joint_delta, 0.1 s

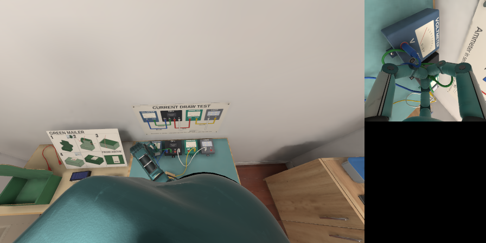R joints -74 13 81 -1 -86 85, 286 369 77, 67 -3 -74, 72 -23 66, 4, tips 0 -4 131, 10 6 137, -13 8 138. Torso joints 802. Base. Head 31 54. Camera 92 38 887, 50 30 -81, 52 -85 0

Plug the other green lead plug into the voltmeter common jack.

R500499533499468500496t500503499i487492490m515492488 B500500500 E500500
